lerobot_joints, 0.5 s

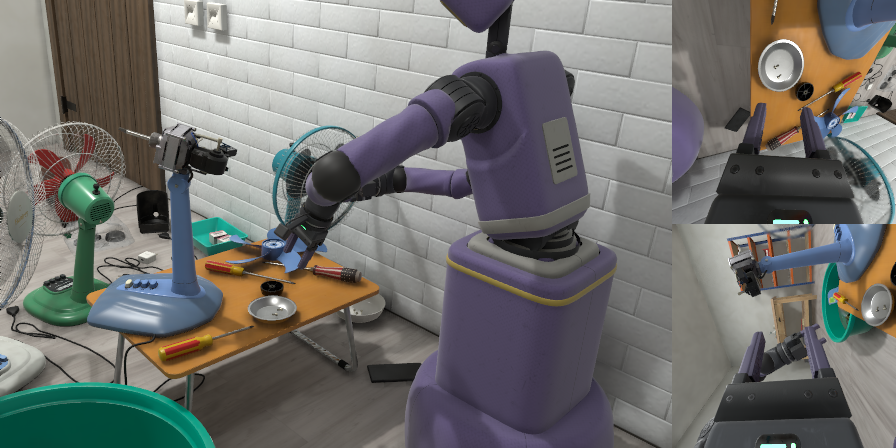R joints 41 -3 -12 63 95 -61 -9, 482 73 520, 30 95 0, 0 0 -100, 46. L joints 50 67 -65 113 30 -61 149, 398 266 438, 39 13 -91, 92 -1 39, 39. Torso joints 17. Camera -560 1122 1053, 65 -66 -39, -70 -71 3
{"right_j1.pos": 41.5, "right_j2.pos": -3.5, "right_j3.pos": -11.7, "right_j4.pos": 62.8, "right_j5.pos": 95.0, "right_j6.pos": -60.8, "right_j7.pos": -8.6, "right_grip.pos": 67, "left_j1.pos": 49.9, "left_j2.pos": 67.5, "left_j3.pos": -65.3, "left_j4.pos": 113.2, "left_j5.pos": 29.9, "left_j6.pos": -60.5, "left_j7.pos": 149.4, "left_grip.pos": 58, "t1.pos": 17.4}

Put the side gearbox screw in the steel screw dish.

{"done": true}
